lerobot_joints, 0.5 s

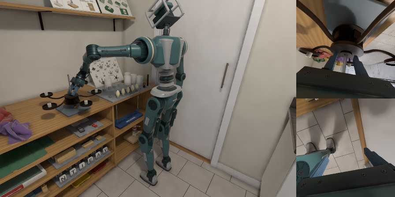R joints 1 27 -83 35 -156 10 60, 83 -329 482, 0 0 -100, 0 -100 0, 110. L joints 90 60 -125 79 -121 79 129, 447 574 940, -8 67 -74, -99 -11 0, 48. Torso joints 499. Base. Camera -727 1040 1421, 60 -69 -41, -74 -67 5
{"right_j1.pos": 1.1, "right_j2.pos": 26.9, "right_j3.pos": -83.3, "right_j4.pos": 35.3, "right_j5.pos": -155.9, "right_j6.pos": 9.6, "right_j7.pos": 60.0, "right_grip.pos": 100, "left_j1.pos": 89.6, "left_j2.pos": 59.9, "left_j3.pos": -124.7, "left_j4.pos": 79.1, "left_j5.pos": -121.5, "left_j6.pos": 78.7, "left_j7.pos": 129.2, "left_grip.pos": 43, "t1.pos": 498.9, "forward.pos": 0.0, "left.pos": 0.0, "turn_left.pos": 0.0}

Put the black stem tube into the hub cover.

{"right_j1.pos": 1.1, "right_j2.pos": 27.0, "right_j3.pos": -83.2, "right_j4.pos": 35.4, "right_j5.pos": -155.9, "right_j6.pos": 9.7, "right_j7.pos": 60.0, "right_grip.pos": 100, "left_j1.pos": 96.0, "left_j2.pos": 60.6, "left_j3.pos": -122.0, "left_j4.pos": 87.7, "left_j5.pos": -120.3, "left_j6.pos": 89.5, "left_j7.pos": 129.9, "left_grip.pos": 32, "t1.pos": 499.0, "forward.pos": 0.0, "left.pos": 0.1, "turn_left.pos": 0.0}
